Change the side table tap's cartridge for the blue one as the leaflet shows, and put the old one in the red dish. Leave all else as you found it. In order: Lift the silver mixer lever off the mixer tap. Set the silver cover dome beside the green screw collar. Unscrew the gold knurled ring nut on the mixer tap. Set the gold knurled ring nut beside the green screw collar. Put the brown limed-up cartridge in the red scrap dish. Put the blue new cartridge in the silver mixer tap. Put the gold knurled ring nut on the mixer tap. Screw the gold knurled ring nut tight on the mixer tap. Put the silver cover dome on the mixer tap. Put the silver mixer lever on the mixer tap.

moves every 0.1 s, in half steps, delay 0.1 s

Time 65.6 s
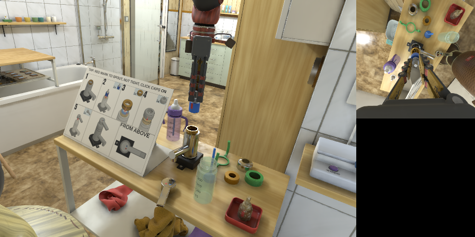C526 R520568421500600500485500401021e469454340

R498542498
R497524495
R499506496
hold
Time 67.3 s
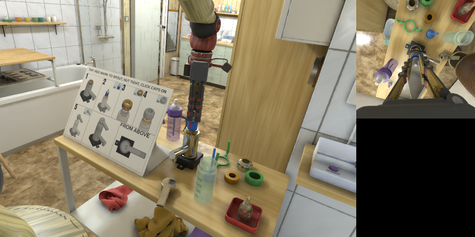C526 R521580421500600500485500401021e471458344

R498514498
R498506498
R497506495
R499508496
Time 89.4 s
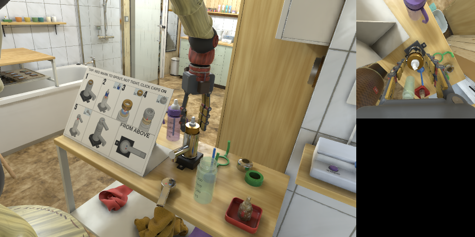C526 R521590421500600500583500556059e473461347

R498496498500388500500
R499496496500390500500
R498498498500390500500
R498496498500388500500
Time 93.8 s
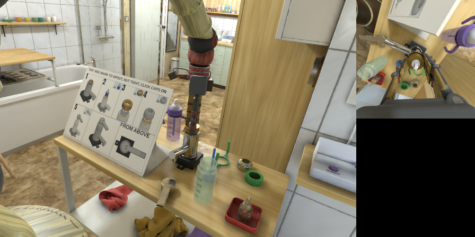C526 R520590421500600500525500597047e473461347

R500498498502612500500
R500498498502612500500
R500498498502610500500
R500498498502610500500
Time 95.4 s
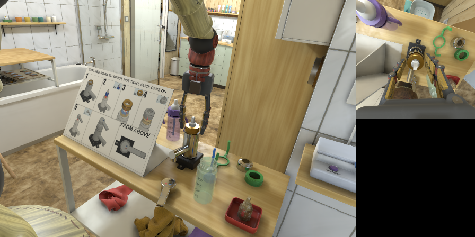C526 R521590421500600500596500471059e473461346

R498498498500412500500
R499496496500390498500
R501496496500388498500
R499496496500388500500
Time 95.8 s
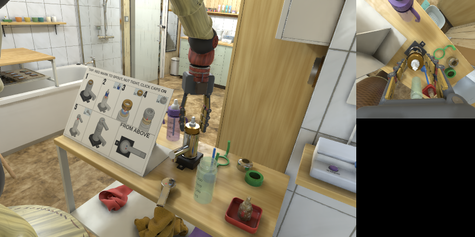C526 R521590421500600500592500539059e473461346

R498496498500388500500
R500496498500388500500
R500496498500388498500
R499496496500390498500
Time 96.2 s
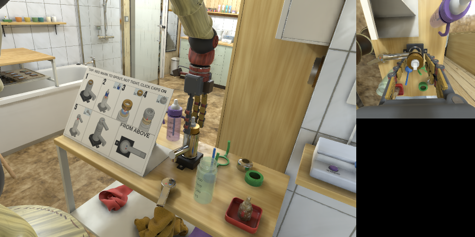C526 R521590421500600500537500593059e473461347

R499496496500390500500
R499496496500388500500
R500498498500388500500
R498496498500388498500
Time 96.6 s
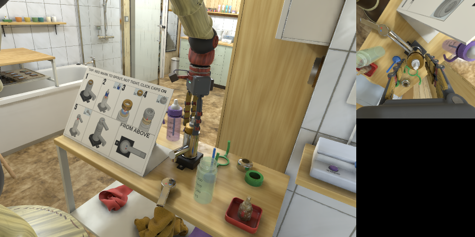C526 R521590421500600500469500595059e473461347

R498496498500388498500
R499496496500390498500
R499496496500390500500
R501496496500388500500
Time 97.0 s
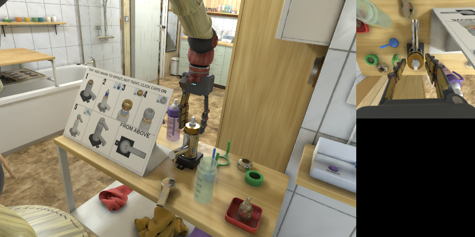C526 R520590421500600500407500535059e473461346

R500496498500388500500
R500498498500388498500
R498498498500390498500
R498496498500390498500
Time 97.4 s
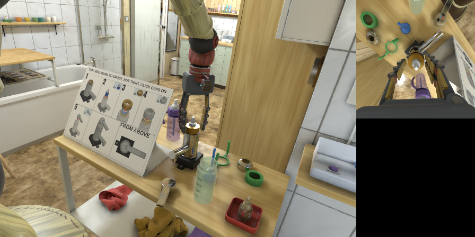C526 R521590421500600500409500458059e473461347

R498496498500388500500
R498496498500388500500
R499496496500394500478
R499496496500420498500
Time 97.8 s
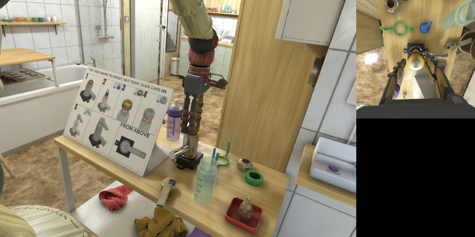C526 R520590421500600500457500410059e473461347

R499496496500450498500
R498496498500476500500
hold
hold
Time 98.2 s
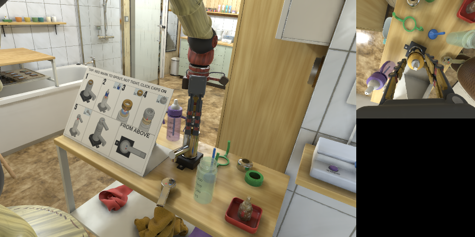C526 R520590421500600500488500401049e473461347

hold
hold
hold
R500496498502544500500
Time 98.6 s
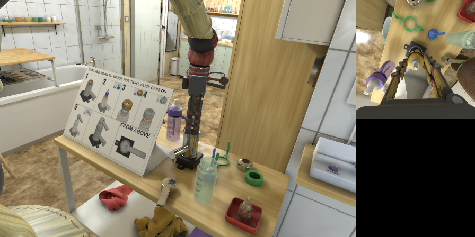C526 R520590421500600500488500401047e473461347

R500496498502588500500
R500496498502610500500
R500496498502612500500
R500496498502612500500
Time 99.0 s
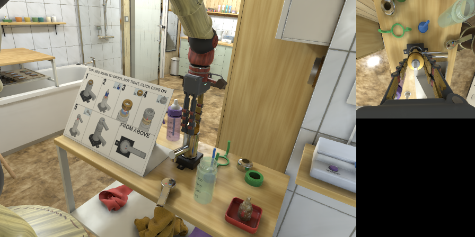C526 R520590421500600500435500424046e473461347

R500496498502612500500
R500496498500612500500
R500496498500612500500
R500496498502612500500
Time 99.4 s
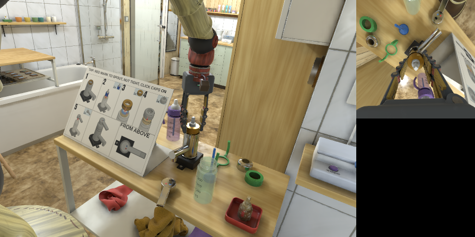C526 R520590421500600500400500494046e473461347

R500496498502612500500
R500496498502612500500
R500496498502612500500
R500496498502612500500
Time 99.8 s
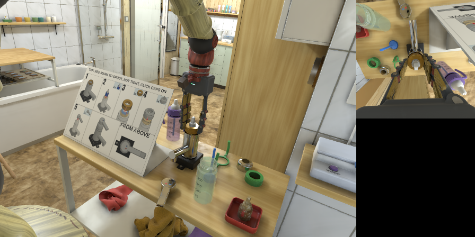C526 R520590421500600500426500567046e473461347

R500496498502612500500
R500496498502612500500
R500496498502612500500
R500496498502612500500
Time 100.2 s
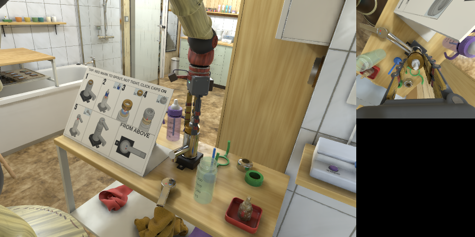C526 R520590421500600500506500600046e473461347

R500496498502612500500
R500496498502612500500
R500496498502612500500
R500496498502612500500
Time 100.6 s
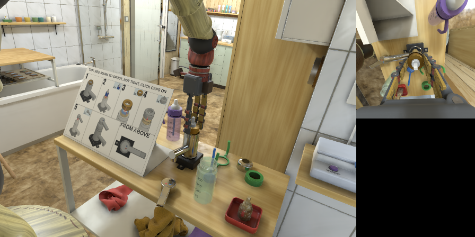C526 R520590421500600500568500573047e473461347

R499496496500496500500
hold
hold
hold
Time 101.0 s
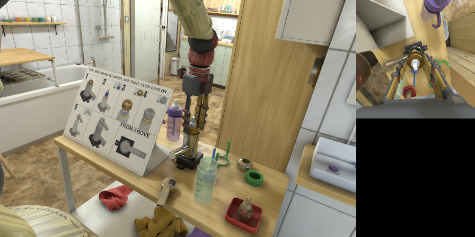C526 R521590421500600500575500566047e473461347

hold
R498496498500494500516
hold
hold
hold
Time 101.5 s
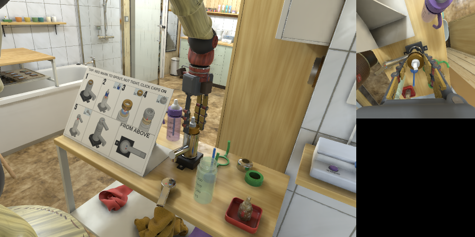C526 R520590421500600500574500567047e473461347

hold
hold
hold
hold
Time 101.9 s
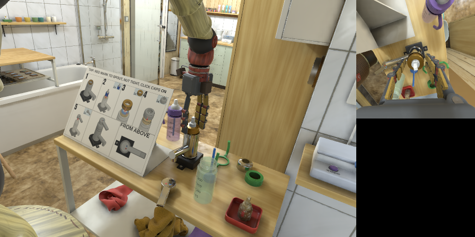C526 R520590421500600500573500568063e473461347

hold
R498488498
R498474498500500500508
R503448497504502501500
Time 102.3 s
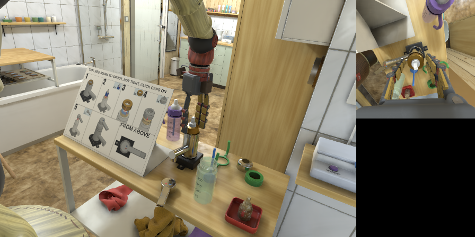C526 R520589421500600500573500568063e473461347

R511424494505504503500
R535426491509508504500
R564450490511510506500
R587490486514512509500
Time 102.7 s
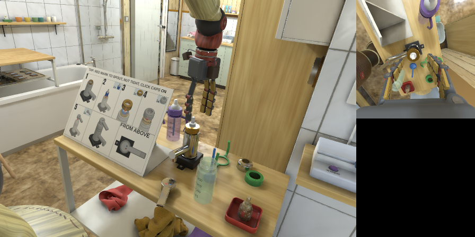C526 R527575420498600506577498564071e474456340

R599518489516514510500
R597540487518516510500
R591546485520518511500
R587552485520518511500
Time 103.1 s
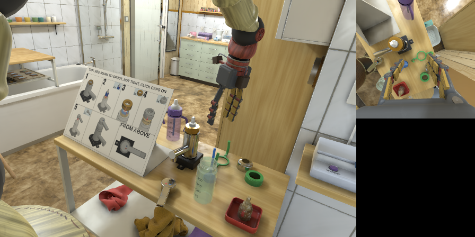C526 R547582418490598518583498555071e487463340

R587556486520516511500
R583564488520514513500
R578570489518514512500
R564574490516514510500
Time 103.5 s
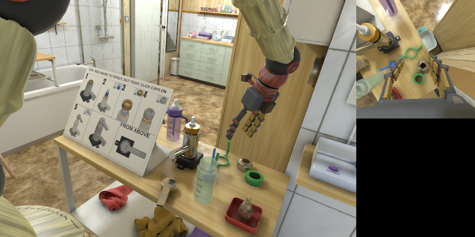C526 R564596416484593532589499546071e503474340

R547578492513512507500
R528566496509508504500
R511548496
R500524498
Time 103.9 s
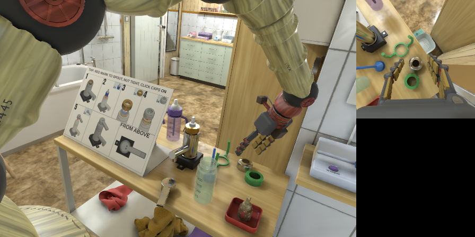C526 R572609415482591539591501541071e511484340

hold
hold
hold
hold
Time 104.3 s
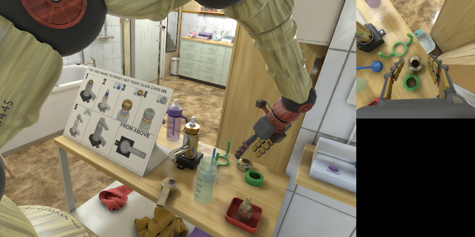C526 R571611415483591539591500541071e511485341

R499506496502502500500
R499514494
R498530491500504502500
R499538494
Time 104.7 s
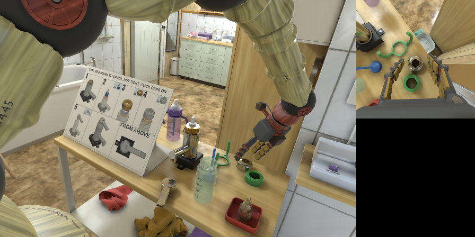C526 R571614415483590539592500539071e512487341

R499536496
R501520496
R499504496502500498500
hold
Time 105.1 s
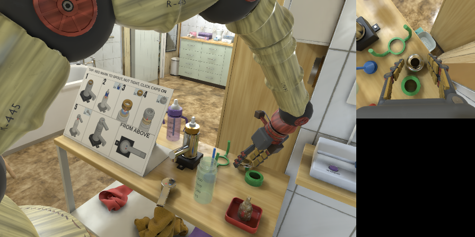C526 R572620414483590539592501539071e514490342

R498496498
R500496498500500500472
hold
hold
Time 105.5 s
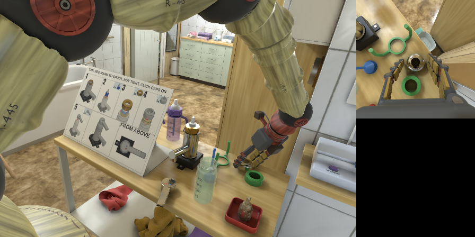C526 R571620414483590540592500539070e514490341

hold
hold
hold
hold
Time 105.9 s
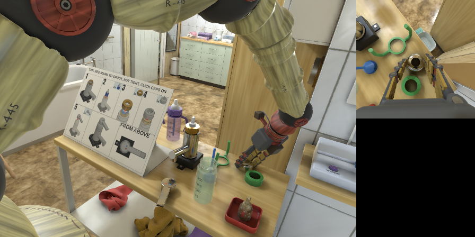C526 R571620414483590540592500539053e514490341

hold
hold
hold
R498482498
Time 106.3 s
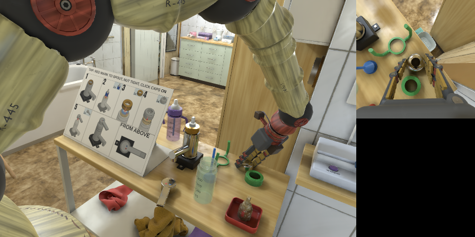C526 R571620414483590540592501539053e514490341

R498462498500502500500
R492430498500510500500
R484408498498516500500
R469396499498522500500
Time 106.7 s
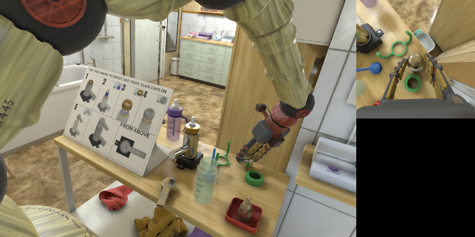C526 R571611414485590540594500534053e511485340

R454396502496526501500
R440404503498532502500
R429412507498534502500
R417424506500534502500
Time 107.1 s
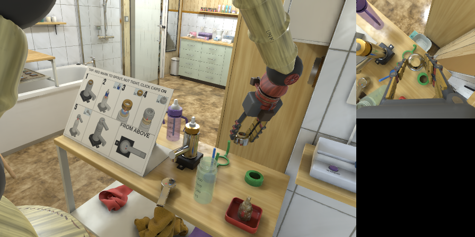C526 R561591415494591541599500514053e498468335

R410430507500534502500
R404440507500534500500
R402444509502532500500
R398452508502530502500
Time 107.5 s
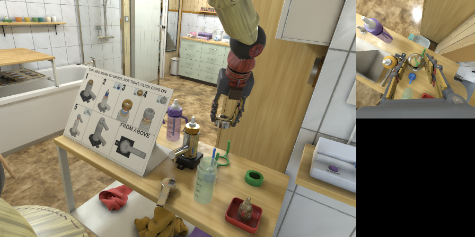C526 R540577418506591541599500487053e474452328

R400460509502526502500
R412482507502520502500
R433506506502514502500
R465532502502508502500
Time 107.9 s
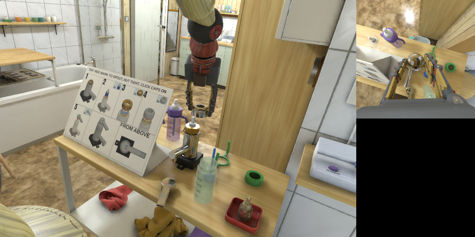C526 R523572420512590541596500473053e464447324

R488546499
R498542498
R501526496
R499508496
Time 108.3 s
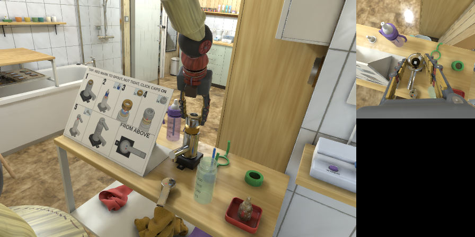C526 R521581420512590541595501470053e465449327

R497500495
hold
hold
hold
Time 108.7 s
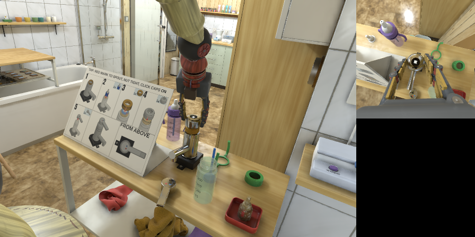C526 R520582420512590541596501470053e465449327

hold
hold
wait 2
R500500498
R500504498
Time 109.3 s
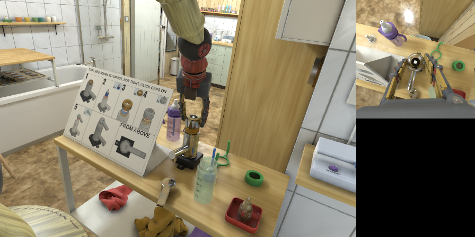C526 R520582420512590541596501470053e465449327

R500508498
R501510496
R499510496
R499496496
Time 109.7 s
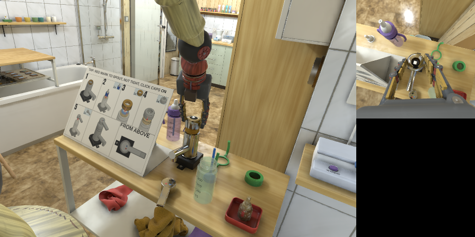C526 R520583421512590542595501470053e465450328

hold
hold
hold
hold
hold
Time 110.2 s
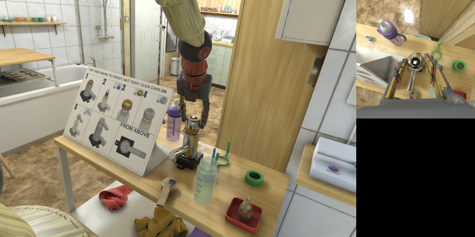C526 R520583420512590541595501470053e465450328

R497498495
hold
R497498493
R500498492
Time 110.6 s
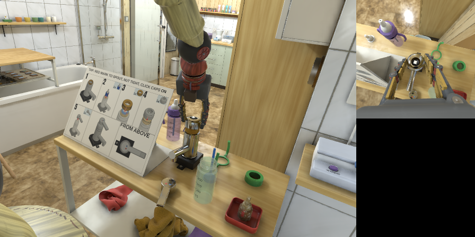C526 R520583420512590542595501470053e465450328

R501498494
R503496497
R502496498
R502496500
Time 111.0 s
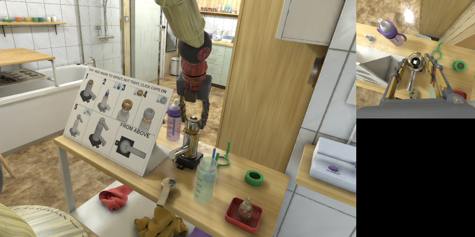C526 R520584420512590541596501471053e465450328

R498496502
R494496499500500498500
hold
R495498493
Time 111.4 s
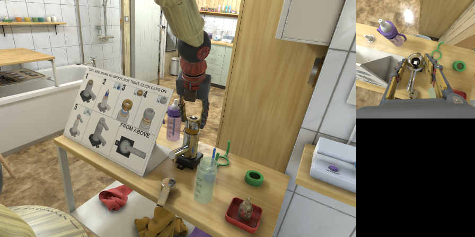C526 R520583421513590541596500470053e465450328

R499498494
R501500496
R501500496
hold
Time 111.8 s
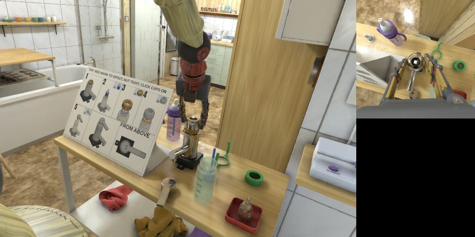C526 R520584420512590541596501470053e465450328

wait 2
R500500498
R500506498
R498506498
R499502496
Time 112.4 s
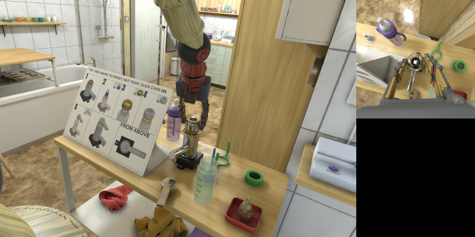C526 R520585420512590541596500470053e466450329

hold
hold
hold
R500502498
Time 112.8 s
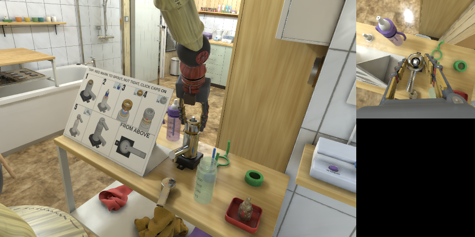C526 R520586420512590541596501470053e466451329

R500510498
R498516498
R498516498
R500516498
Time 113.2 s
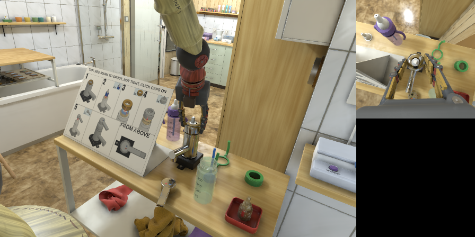C526 R520588420513590542596500470053e467452330

R500520498
R498524498
R498526498
R500524498
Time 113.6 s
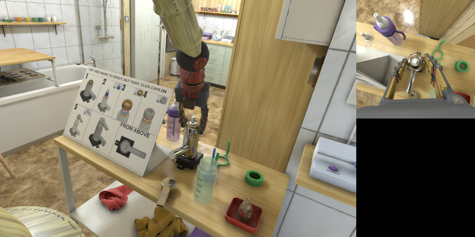C526 R520589420513590542595500470053e467453331

R500524498
hold
hold
R498512498
R498504498
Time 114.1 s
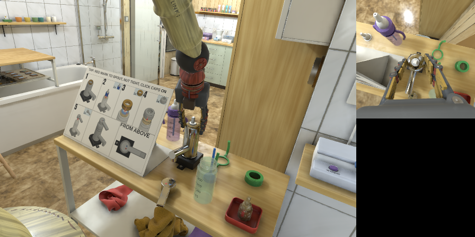C526 R520589420513590542595500470053e467453331

R498496498
R499492496
R499490496
R501490496502500500518
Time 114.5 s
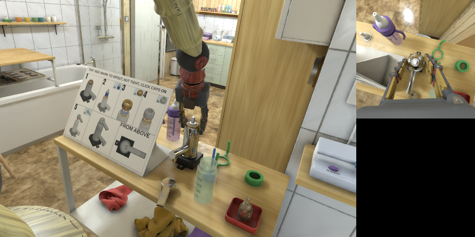C526 R520589420512590541595500470053e467452331

R501492496
R500494498
R499496496
R497498495
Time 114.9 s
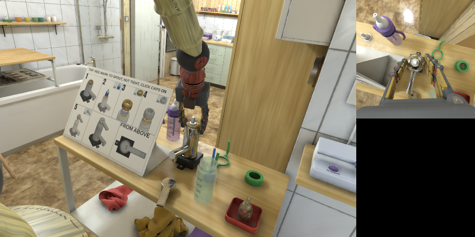C526 R520588420513590542595500470058e467452330

R498484498
R498468498500500500491
R496456491
R492454482500498500500
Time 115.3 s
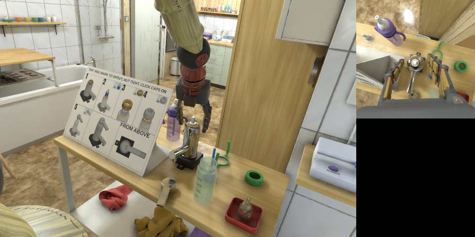C526 R520585420512590541595501470071e465450328

R483470457500494500500
R470496430498488500500
R461516409498484500500
R458526403500480500500
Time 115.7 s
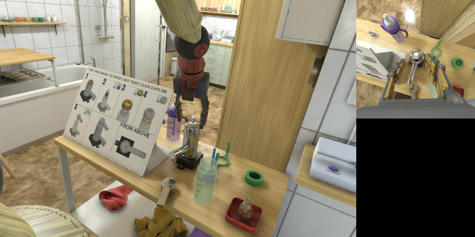C526 R516581410510590542597500476062e460447318

R456536402500478502500
R459546407498478502500
R463560416498478500500
R468574430500478500500
